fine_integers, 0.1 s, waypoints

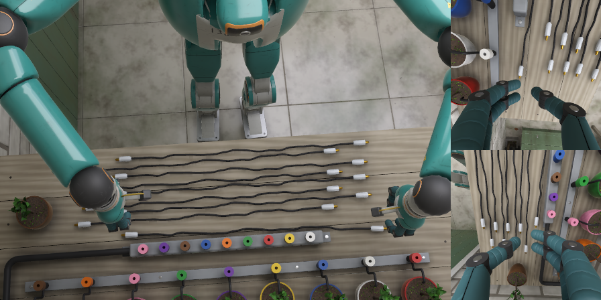R 531 -290 179, 0 0 -100, 100 8 0, 16, tips 0 -17 145, 12 16 146, -12 16 146. L 584 309 132, 1 1 -100, -100 -4 -1, 16, tips 0 17 145, 12 -16 147, -12 -16 147. Base. Camera 707 -79 1221, -27 2 -96, 8 100 0
53149,-28983,17914,21288,23094,-12,1580,0,-1683,14531,1151,1606,14643,-1152,1606,14643,58441,30907,13179,-22510,21690,34,1573,0,1690,14539,1151,-1592,14661,-1151,-1594,14661,0,0,0

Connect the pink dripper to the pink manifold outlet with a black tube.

55816,-31248,9947,22112,22271,8,1598,0,-1701,14523,1151,1638,14654,-1152,1638,14654,59710,33122,8538,-21848,22349,27,1665,0,1686,14544,1151,-1589,14646,-1151,-1590,14645,-1,3,-1
